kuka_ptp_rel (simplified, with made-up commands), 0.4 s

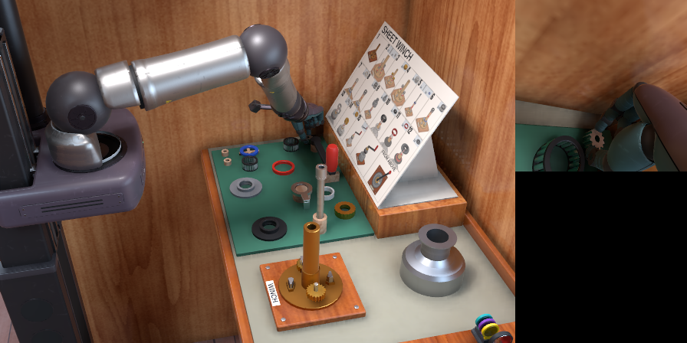R joints -8 83 40 74 25 -12 -89, 594 398 29, 22 7 -97, 49 85 17, 10, tips 15 29 124, 16 64 125, 6 44 66, -10 41 58, -21 40 53. Torso joints 801. Base. Camera 206 -1041 954, 14 81 -57, 98 -19 -3

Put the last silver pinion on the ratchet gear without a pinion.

PTP_REL {A1 9.73, A2 -3.13, A3 5.38, A4 15.97, A5 -1.69, A6 -13.03, A7 1.66}
GRIP(0.1)
SET_thumb({thumb_x -1.2, thumb_y -3.8, thumb_z 1.7})
SET_index({index_x -0.3, index_y 1.9, index_z 1.1})
SET_middle({middle_x 0.1, middle_y 1.1, middle_z -1.3})
SET_ring({ring_x -0.9, ring_y 0.7, ring_z -0.4})
SET_little({little_x -0.7, little_y 1.4, little_z -0.7})
